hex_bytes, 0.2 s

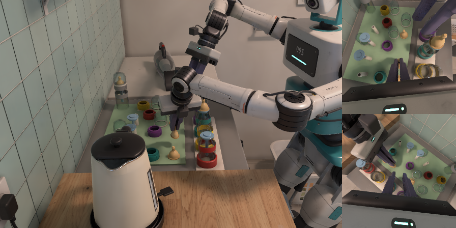R 36 490 1094, -42 87 -26, -52 0 85, 26. L -11 590 1018, -14 86 48, 96 1 27, 7. Base. Camera 679, -2 47 88, 100 4 0

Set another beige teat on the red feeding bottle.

94092B9817B18008648C27D289160E87F7F66FCF5B800800800
